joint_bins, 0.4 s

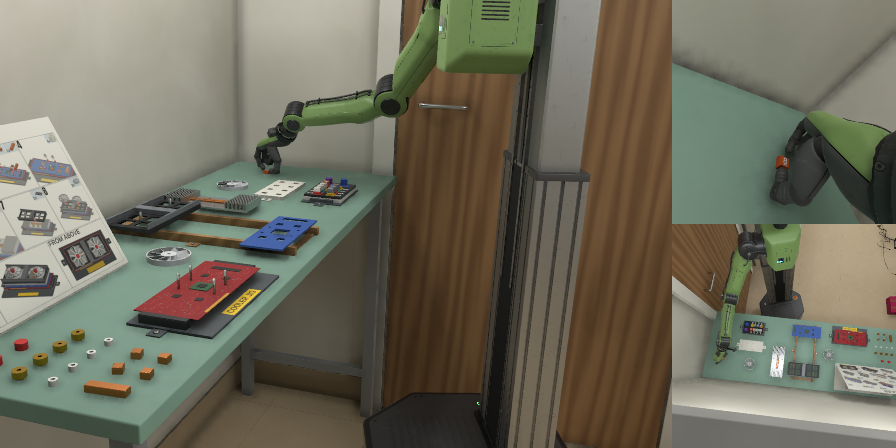R joints 18 34 56 -47 47, 526 -556 1, 3 -12 -99, 63 -77 11, 14, tips 17 26 106, 17 68 107, 7 44 74, -10 40 66. Torso joints 773. Base. Camera 405 1518 454, -4 -96 -28, -100 3 3

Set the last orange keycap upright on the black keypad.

129 128 126 129 127 22 128 132 129 128 124 128 128 128 128 128 128 128 128 128 128 128
